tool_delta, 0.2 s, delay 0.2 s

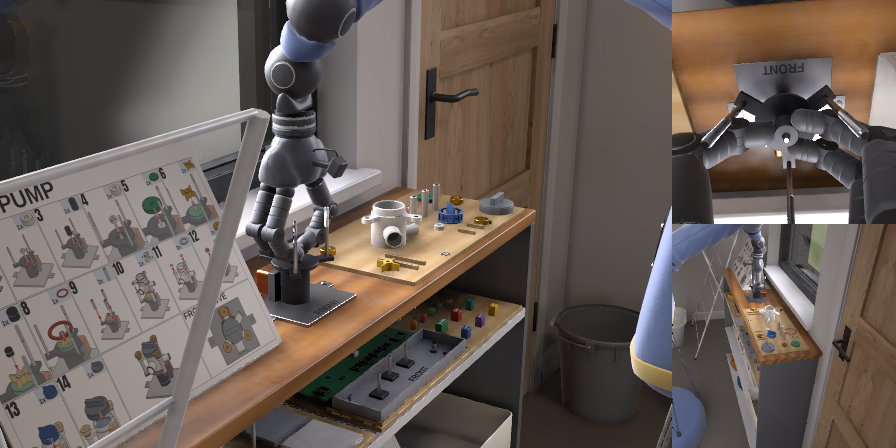R -57 491 1343, 0 100 1, -64 1 -77, 12, tips 0 -19 158, 15 16 160, -15 15 160. Camera 1427, 0 32 95, 100 0 0

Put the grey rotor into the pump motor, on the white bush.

R500500501500500500497t500501500i500498499m500498499
